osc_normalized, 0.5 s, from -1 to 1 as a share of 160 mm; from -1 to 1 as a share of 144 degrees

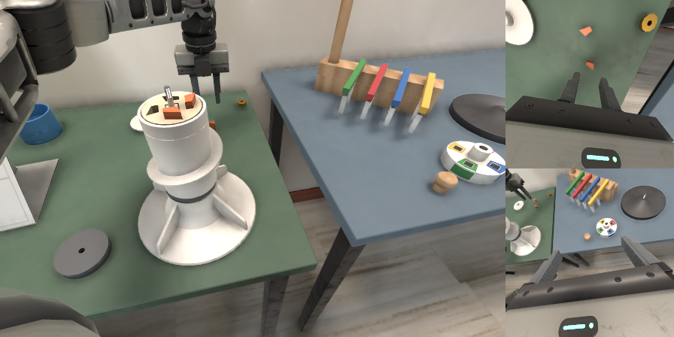R 421 -291 319, 59 49 -65, 64 -77 0, 110. L 586 356 97, 2 2 -100, 52 -85 0, 36. Base. Head 23 45. Camera 115 32 410, 65 28 -71, 40 -92 0

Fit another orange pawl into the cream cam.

[0.000, 0.000, 0.000, 0.000, 0.000, 0.000, -1.00, 0.004, 0.007, -0.173, -0.007, 0.007, 0.038, 0.34, 0.000, 0.000, 0.000, 0.000, 0.000]
